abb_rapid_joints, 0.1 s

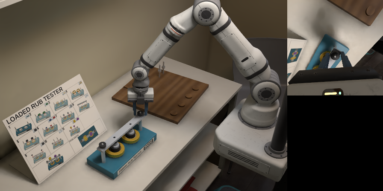R joints -27 35 110 -1 34 80, 509 227 143, 0 0 -100, -80 -60 0, 37. Torso joints 537. Base. Camera -286 1307 1203, 47 -66 -58, -81 -59 1
MoveAbsJ [-26.9,35.4,110.2,-0.5,34.2,80.4], vmax, fine, tool0;
g_MoveTo 37.2;
Set_torso [536.5];
Set_base [0.0,0.0,0.0];

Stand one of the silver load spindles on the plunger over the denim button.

MoveAbsJ [-26.8,33.9,110.3,-0.5,35.7,80.3], vmax, fine, tool0;
Set_base [0.2,0.0,0.0];
